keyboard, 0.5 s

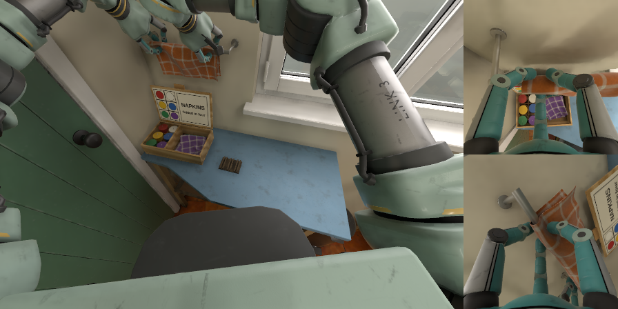R -73 185 591, 22 61 76, -92 39 -6, 21, tips 0 -18 147, 17 10 147, -16 9 147. L -255 185 644, 20 69 69, 93 -36 9, 20, tips 0 17 147, 15 -8 147, -17 -10 147. Base. Head -6 52. Camera 623, 0 79 62, 100 0 0

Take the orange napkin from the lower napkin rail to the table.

R> a1 r3 s4 x21 thumb 0 11 -4 index -15 -8 -7 middle 14 -9 -8 L> a1 r3 s4 x20 thumb 0 -11 -5 index -15 8 -7 middle 13 8 -7
